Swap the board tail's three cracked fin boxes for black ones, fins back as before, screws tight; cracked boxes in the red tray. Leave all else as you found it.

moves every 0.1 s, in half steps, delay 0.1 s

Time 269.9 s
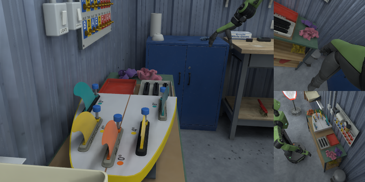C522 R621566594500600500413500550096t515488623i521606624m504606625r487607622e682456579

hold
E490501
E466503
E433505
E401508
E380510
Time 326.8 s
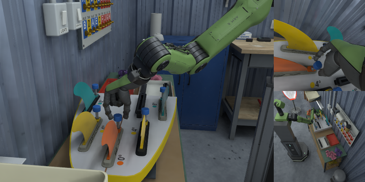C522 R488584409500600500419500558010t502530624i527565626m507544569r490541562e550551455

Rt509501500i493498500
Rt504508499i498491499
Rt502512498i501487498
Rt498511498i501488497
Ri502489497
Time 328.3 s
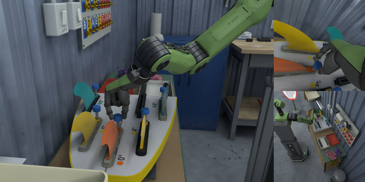C522 R488584409500600500419500558003t502535624i528561626m507544569r490541562e550551455

Rt499496500i501503499
Rt506494500i495506500
Rt512492500i488507500
Rt514494500i486506500
Rt510498500i490501500
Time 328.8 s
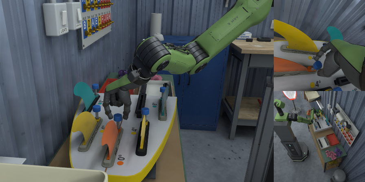C522 R488584409500600500419500558014t508527624i522568625m507544569r490541562e550551455

Rt505505499i496494499
Rt502511498i500489498
Rt501512498i501488498
Rt498510498i502489498
Ri503489498
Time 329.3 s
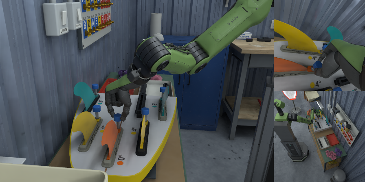C522 R488584409500600500419500558010t515530624i515565625m507544569r490541562e550551455

Rt497510497i504488497
Rt496511498i504488497
Rt496512498i504488497
Rt497513498i504487497
Rt498514498i503486497
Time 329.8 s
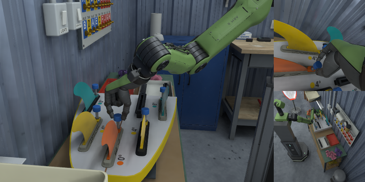C522 R488584409500600500419500558009t509531624i521564626m507544569r490541562e550551455

hold
Rt501513498i499487496
Rt496501500i503499499
Rt495498500i504501500
Rt496496500i502503500
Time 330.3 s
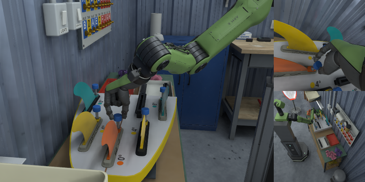C522 R488584409500600500419500558001t502536624i529560626m507544569r490541562e550551455

Rt502493500i497505500
Rt510492500i491507500
Rt515493500i487507500
Rt513497500i489503500
Rt507502499i494497499
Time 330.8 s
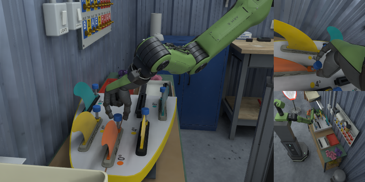C522 R488584409500600500419500558014t508527624i522568626m507544569r490541562e550551455

Rt503509498i498490498
Rt501512498i500488498
Rt498510498i501488498
Rt498510498i503489498
Rt497510498
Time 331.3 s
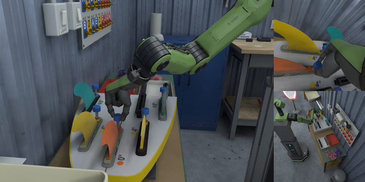C522 R488584409500600500419500558010t514530624i515565626m507544569r490541562e550551455

Rt496511498i504488497
Rt496512498i504488497
Rt496513497i504487496
Rt497513498i503486497
Rt499513498i502486497
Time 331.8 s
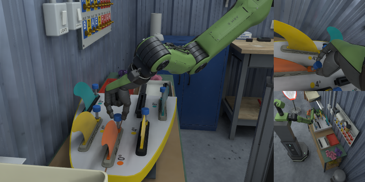C522 R488584409500600500419500558008t508532624i522564626m507544569r490541562e550551455

Rt500513498
Rt497502500i503497499
Rt495499500i504500499
Rt496498500i504502499
Rt500496500i500504500
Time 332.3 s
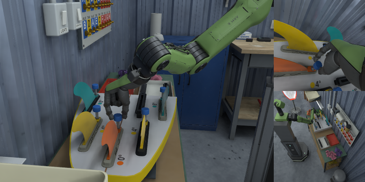C522 R488584409500600500419500558003t499534624i531560625m507544569r490541562e550551455

Rt507493500i493507500
Rt513492500i487507500
Rt513494500i486505500
Rt509499499i492499500
Rt504507499i497493499
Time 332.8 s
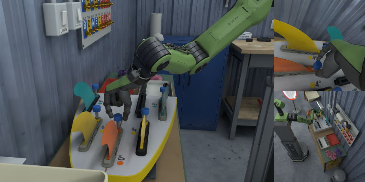C522 R488584409500600500419500558016t511526625i519569626m507544569r490541562e550551455

Rt502512498i500488498
Rt499511498i501488498
Rt498510498
Ri503489497
Rt497511498i504488497
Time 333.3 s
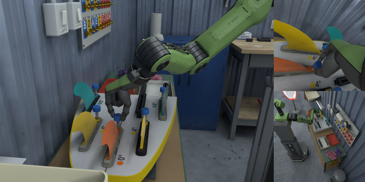C522 R488584409500600500419500558010t514530624i515565626m507544569r490541562e550551455

Rt496511498i505488497
Rt496512498i504487497
Rt497513497i504487496
Rt498514498i502486497
Ri501486496
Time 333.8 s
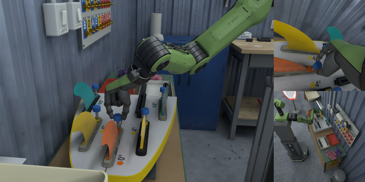C522 R488584409500600500419500558007t507532624i524563626m507544569r490541562e550551455

Rt496503500i502496500
Rt496500500i503499500
Rt496497500i504501500
Rt498496500i501503499
Rt504493500i496506499
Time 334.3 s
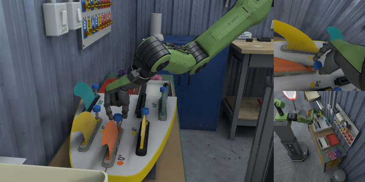C522 R488584409500600500419500558003t499534624i531561626m507544569r490541562e550551455

Rt511492500i489508500
Rt514494500i486506500
Rt511498500i489502500
Rt506504499i495495499
Rt503510498i500490498
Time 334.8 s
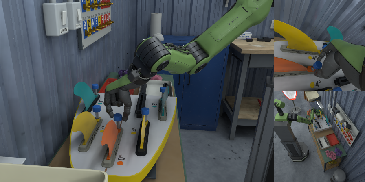C522 R488584409500600500419500558016t514526625i516569625m507544569r490541562e550551455

Rt501512498i501487498
Rt499510498i502488498
Rt498510498
Rt497510497i503489497
Rt496511498i504488497
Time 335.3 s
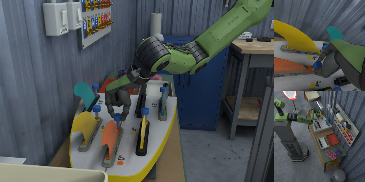C522 R488584409500600500419500558010t513530624i516565626m507544569r490541562e550551455

Rt496512498i505488497
Rt497513498i505487497
Rt498514498i503486497
Rt499513498
Rt501513498i499487496
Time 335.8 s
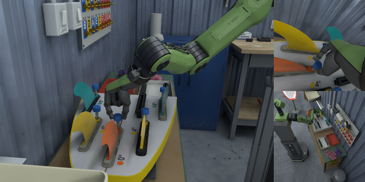C522 R488584409500600500419500558004t504534624i526562626m507544569r490541562e550551455

Rt502508499i499491497
Rt499502500i502497499
Rt496497500i504501500
Rt497496500i503503500
Rt501494500i497506500
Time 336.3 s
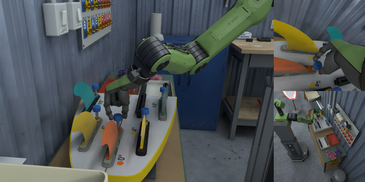C522 R488584409500600500419500558003t499534624i531561626m507544569r490541562e550551455

Rt509492500i490508500
Rt514493500i486506500
Rt499500500i501500500
Rt500500501i500499500m500500502r500500501
Rt506498500i495501500m500499505r500499503
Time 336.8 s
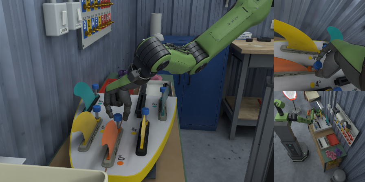C522 R488584409500600500419500558014t506527625i523568626m507544570r490541562e550551455

Rr500499504
hold
Rt502508499i498495499
Rt501507500i499493500
Rt500506500
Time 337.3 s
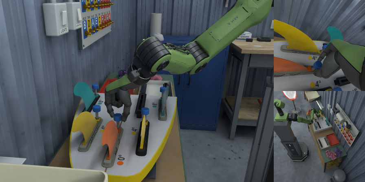C522 R488584409500600500419500558012t515528625i515567626m507543574r490540566e550551455

Rt500502499i500497499
Rt501507497i501493497m500500498r500500498
Rt501509497i501491497m500500497r500500497
Rm500500497r500500497
Rm500500497r500500497
Rm500500497r500500497
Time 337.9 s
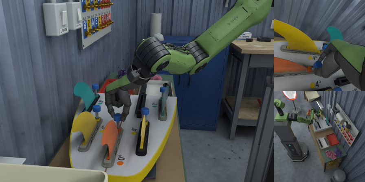C522 R488584409500600500419500558010t515529624i515565625m507543572r490540564e550551455

Rm500500497r500500497
hold
Rm500500497r500501497
hold
Rm500500497r500501497
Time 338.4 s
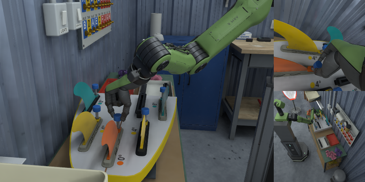C522 R488584409500600500419500558010t515529624i515566625m507544567r490541559e550551455

hold
Rm500501498r500501498
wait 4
Rt501508498i501493498m500500501r500500501
Rt500498500i500502500m500500502
Rt500495500i500505500m500500503r500499502
Rr500499502
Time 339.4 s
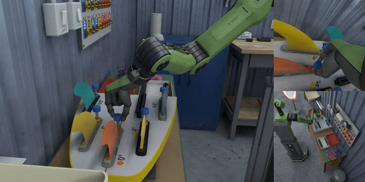C522 R488584409500600500419500558013t515528624i515567625m507545565r490542556e550551455

Rm500500502r500499502
Rm500500502r500500502
Rr500500502
Rt500503500i500497500m500500502
Rt501508499i501491499r500500501
Rt501513498i501487498
Rt498512498i501488498r500500501
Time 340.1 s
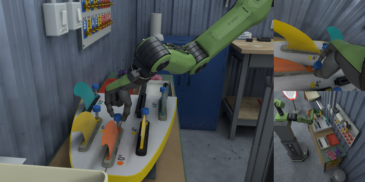C522 R488584409500600500419500558013t515528624i515567625m507544569r490541560e550551455

Ri502489498m500500501
Rt497510497i503489497
Rt497511497i505489497
Rt496512498i505488497
Rt496513498i504488497
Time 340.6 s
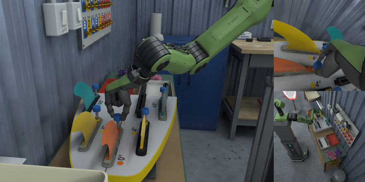C522 R488584409500600500419500558010t512530624i518565626m507544570r490542561e550551455

Rt497513498i503487497
Rt498514498i502487497
Ri501487497
Rt497502500i503497500r500500501
Rt496500500i504500500
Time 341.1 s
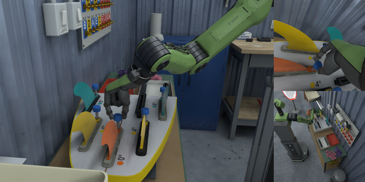C522 R488584409500600500419500558003t503535624i527561626m507544570r490542561e550551455

Rt495498500i504502500
Rt498496499i501503499
Rt505493500i495506500
Rt512492500i489508500
Rt514493500i486506500
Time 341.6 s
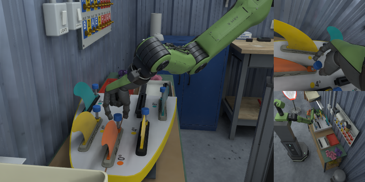C522 R488584409500600500419500558008t500531624i529564625m507544570r490542562e550551455

Rt511498499i490501499
Rt506504499i495495499
Rt502511498i499489498
Rt501512498i501488498
Rt498510498i502489498
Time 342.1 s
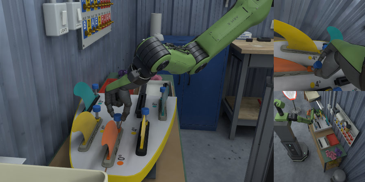C522 R488584409500600500419500558011t515529623i515566625m507544570r490542562e550551455

Rt498510498
Rt497511498i504489497
Rt496511498i504489497
Rt496512498i505488497
Rt497513498i504487497
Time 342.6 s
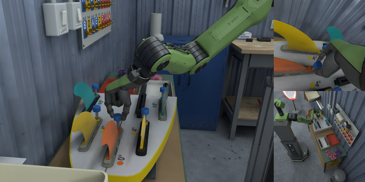C522 R488584409500600500419500558009t511531624i519565626m507544570r490542562e550551455

Rt498514498i503487497
Ri501487497
Rt501513498
Rt496501500i502499500
Rt495498500i504501500
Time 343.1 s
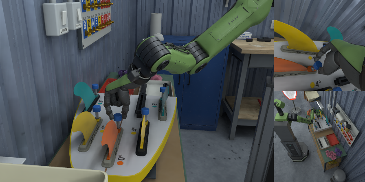C522 R488584409500600500419500558002t502536624i528561626m507544570r490542562e550551455

Rt496496500i503502500
Rt502494500i499505500
Rt509492500i491508500
Rt514493500i486507500
Rt513496499i488503499
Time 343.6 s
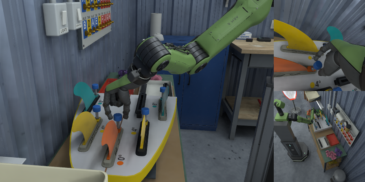C522 R488584409500600500419500558010t502530624i527566626m507544570r490542562e550551455

Rt508502499i494497499
Rt503508499i498491499
Rt501512498i500488498
Rt498511498i501489498
Ri502489498
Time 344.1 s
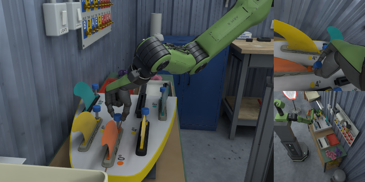C522 R488584409500600500419500558010t514530624i515566625m507544570r490542562e550551455

Rt498510498i504489497
Rt497511498i504489497
Rt497512498i505488497
Rt496513498i504488497
Rt497514498i503487497
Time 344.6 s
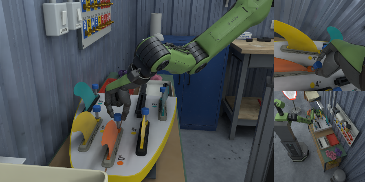C522 R488584409500600500419500558008t509531624i521564626m507544570r490542562e550551455

Ri502487497
Rt501513498i501487497
Rt497502500i503497500
Rt495499500i503500500
Rt495497500i503502500
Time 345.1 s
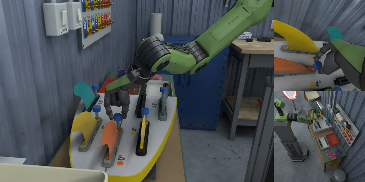C522 R488584409500600500419500558002t501535624i529561626m507544570r490542562e550551455

Rt499495500i500504499
Rt506493500i494507500
Rt513492500i488508500
Rt515494500i487506500
Rt510499499i491500499
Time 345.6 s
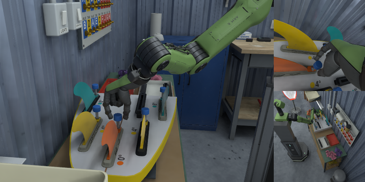C522 R488584409500600500419500558013t505528625i524568626m507544570r490542562e550551455

Rt505506499i496493499
Rt502511498i500488498
Rt501512498i501488498
Rt498510498i502489498
Ri503489497
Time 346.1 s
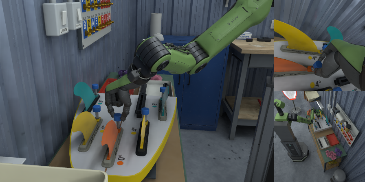C522 R488584409500600500419500558010t515530624i515566625m507544570r490542562e550551455

Rt497511497i504489497
Rt496512498i504488497
Rt496513498i504488497
Rt497513498i504487497
Rt498514498i503487497
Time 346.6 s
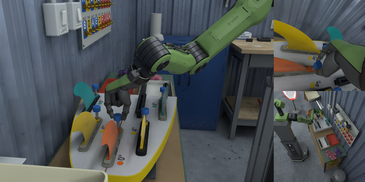C522 R488584409500600500419500558007t507532625i522564626m507544570r490542562e550551455

Ri501487497
Rt502513498i499488497
Rt496500500i503499500
Rt495498500i504502500
Rt497496500i502503500
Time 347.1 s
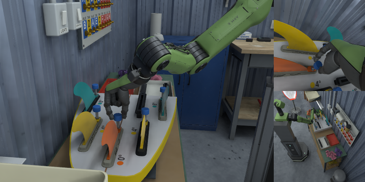C522 R488584409500600500419500558001t501536624i529560626m507544570r490542562e550551455

Rt503494500i497506500
Rt510492500i490508500
Rt514492500i486507500
Rt512496499i489502499
Rt507503499i494496499
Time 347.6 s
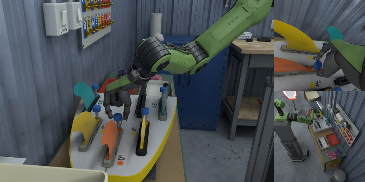C522 R488584409500600500419500558015t508527625i521569626m507544570r490542562e550551455

Rt503510498i499490498
Rt502513498i501488498
Rt499510498i502489498
Rt498510498
Rt497510497i503489497
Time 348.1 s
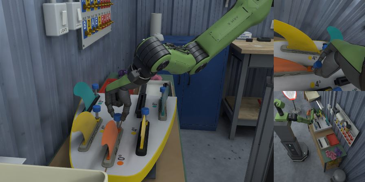C522 R488584409500600500419500558010t515530624i516566625m507544570r490542562e550551455

Rt496511498i504489497
Rt496512498i505488497
Rt496513498i504488497
Rt498514498i503487497
Rt499514498i501487497
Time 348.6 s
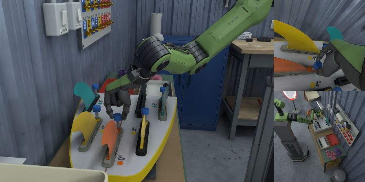C522 R488584409500600500419500558007t507532624i523564626m507544570r490542562e550551455

Ri500487497
Rt497502500i503498500
Rt495497500i504501500
Rt496496500
Rt500494500i499504499
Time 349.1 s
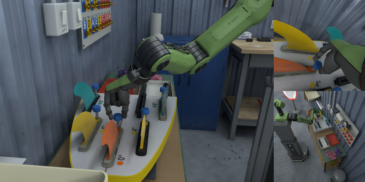C522 R488584409500600500419500558002t500535624i530561626m507544570r490542562e550551455

Rt508492500i493507500
Rt514492500i488508500
Rt514495500i487505500
Rt509501499i492499499
Rt504507499i497492499
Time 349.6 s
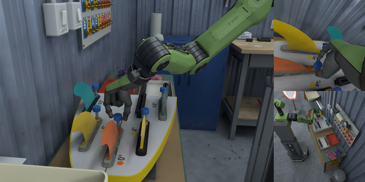C522 R488584409500600500419500558017t511526624i519570626m507544570r490542562e550551455

Rt501512498i500488498
Rt498511498i501488498
Ri502489498
Rt497510497i503489497
Rt497511498i504489497
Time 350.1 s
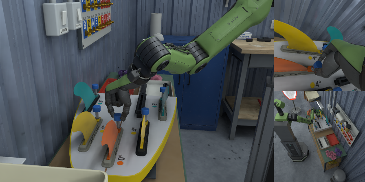C522 R488584409500600500419500558010t514530624i515565626m507544570r490542562e550551455

Rt496512498i505488497
Rt496513498i505488497
Rt497514498i504487497
Rt498514498i502487497
Ri500487497
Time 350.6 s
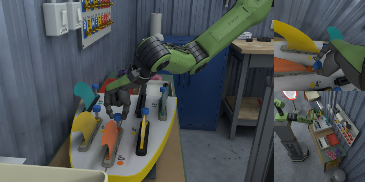C522 R488584409500600500419500558005t505533624i525563626m507544570r490542562e550551455

Rt497502500i502497500
Rt496499500i503500500
Rt495498500i504502500
Rt498496499i501503499
Rt505493500i495506500
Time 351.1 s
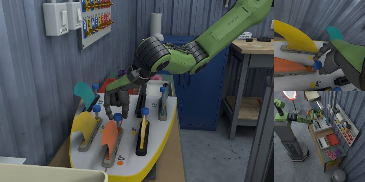C522 R488584409500600500419500558004t498534624i531562626m507544570r490542562e550551455

Rt512492500i489507500
Rt515493500i487506500
Rt511498499i490501499
Rt506505499i495495499
Rt502511498i499490498
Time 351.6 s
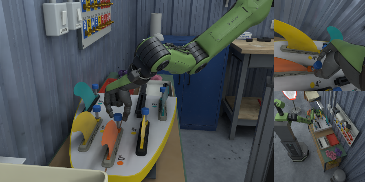C522 R488584409500600500419500558015t514526624i516569625m507544570r490542562e550551455

Rt501512498i501488498
Rt498510498i502489498
Rt498510498i503489498
Rt497510498i504489497
Rt496511498i504488497
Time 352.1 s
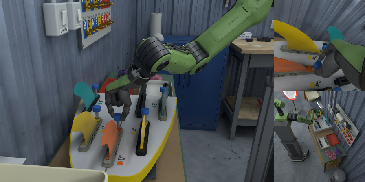C522 R488584409500600500419500558010t513530624i517565626m507544570r490542562e550551455

Rt496512498i504488497
Rt497513498i504487497
Rt498514498i503487497
Ri501487497
Rt501513498i499488497
